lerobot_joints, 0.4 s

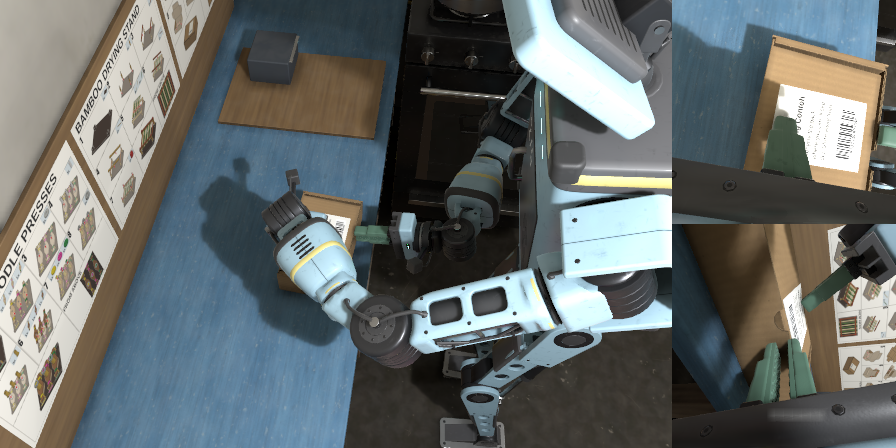R joints 20 14 -75 99 -62 -79 -1, 374 -25 861, 97 -8 -21, 21 -1 98, 10. L joints 69 15 -79 69 86 -62 -49, 493 -16 883, -3 -50 -87, -100 7 0, 0. Torso joints 520. Base. Camera 300 745 2048, 9 -55 -83, -99 -14 -1
{"right_j1.pos": 19.7, "right_j2.pos": 13.6, "right_j3.pos": -75.2, "right_j4.pos": 98.5, "right_j5.pos": -61.9, "right_j6.pos": -79.2, "right_j7.pos": -1.3, "right_grip.pos": 9, "left_j1.pos": 68.9, "left_j2.pos": 15.3, "left_j3.pos": -79.0, "left_j4.pos": 68.9, "left_j5.pos": 85.9, "left_j6.pos": -61.7, "left_j7.pos": -48.6, "left_grip.pos": 0, "t1.pos": 519.7, "forward.pos": 0.0, "left.pos": 0.0, "turn_left.pos": 0.0}

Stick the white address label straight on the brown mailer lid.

{"right_j1.pos": 19.9, "right_j2.pos": 13.6, "right_j3.pos": -75.1, "right_j4.pos": 98.6, "right_j5.pos": -61.8, "right_j6.pos": -79.1, "right_j7.pos": -1.5, "right_grip.pos": 9, "left_j1.pos": 68.3, "left_j2.pos": 17.6, "left_j3.pos": -80.4, "left_j4.pos": 74.3, "left_j5.pos": 84.4, "left_j6.pos": -60.7, "left_j7.pos": -44.9, "left_grip.pos": 0, "t1.pos": 519.3, "forward.pos": 0.2, "left.pos": 0.0, "turn_left.pos": 0.0}
